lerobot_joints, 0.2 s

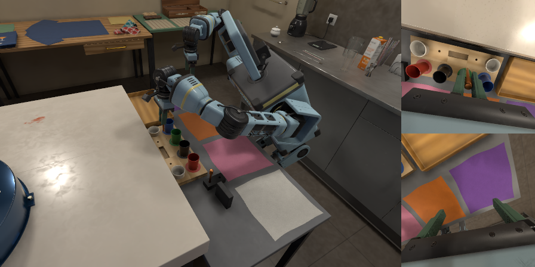R joints 16 134 41 115 133 -85 46, 419 -271 1007, 0 0 -100, 0 -100 0, 110. L joints 142 15 -84 65 95 -104 64, 626 100 976, 9 3 -100, 23 -97 -1, 15. Torso joints 264. Base. Camera 726 918 1604, -25 -72 -65, -96 27 7
{"right_j1.pos": 16.5, "right_j2.pos": 134.0, "right_j3.pos": 41.4, "right_j4.pos": 114.9, "right_j5.pos": 132.9, "right_j6.pos": -84.7, "right_j7.pos": 46.3, "right_grip.pos": 100, "left_j1.pos": 141.8, "left_j2.pos": 14.9, "left_j3.pos": -83.6, "left_j4.pos": 65.1, "left_j5.pos": 94.6, "left_j6.pos": -103.8, "left_j7.pos": 64.3, "left_grip.pos": 14, "t1.pos": 263.5, "forward.pos": 0.0, "left.pos": 0.0, "turn_left.pos": 0.0}

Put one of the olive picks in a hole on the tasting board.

{"right_j1.pos": 16.3, "right_j2.pos": 133.9, "right_j3.pos": 41.4, "right_j4.pos": 115.0, "right_j5.pos": 132.9, "right_j6.pos": -84.5, "right_j7.pos": 46.3, "right_grip.pos": 100, "left_j1.pos": 141.3, "left_j2.pos": 9.7, "left_j3.pos": -86.1, "left_j4.pos": 57.5, "left_j5.pos": 94.2, "left_j6.pos": -101.0, "left_j7.pos": 61.6, "left_grip.pos": 9, "t1.pos": 264.5, "forward.pos": 0.1, "left.pos": -0.1, "turn_left.pos": 0.0}
